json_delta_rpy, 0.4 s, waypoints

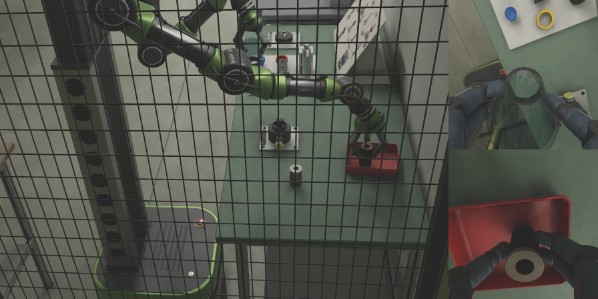R 759 -105 51, 0 0 -100, -100 10 0, 29, tips 0 -24 145, 12 21 146, -12 23 146. L 386 239 217, 0 0 -100, 90 -44 0, 47, tips 0 34 144, 12 -31 146, -12 -30 146. Base. Camera 528 -1562 1222, -11 78 -62, 99 9 -6

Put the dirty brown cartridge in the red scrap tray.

{"right": {"position": {"x": 0.1, "y": 0.1, "z": -0.2}, "rotation": {"roll": 0.0, "pitch": 0.1, "yaw": 0.5}, "grip": 0.24, "thumb": {"thumb_x": 0.0, "thumb_y": -2.1, "thumb_z": 0.0}, "index": {"index_x": 0.0, "index_y": 1.1, "index_z": 0.1}, "middle": {"middle_x": 0.0, "middle_y": 2.1, "middle_z": 0.0}}, "left": {"position": {"x": 0.3, "y": 0.0, "z": 0.1}, "grip": 0.26, "thumb": {"thumb_x": 0.0, "thumb_y": -34.1, "thumb_z": -12.0}, "index": {"index_x": 0.0, "index_y": 27.1, "index_z": -8.1}, "middle": {"middle_x": 0.0, "middle_y": 27.0, "middle_z": -9.0}}, "base": {"forward": -0.1, "left": -0.1, "turn_left": 0.0}}
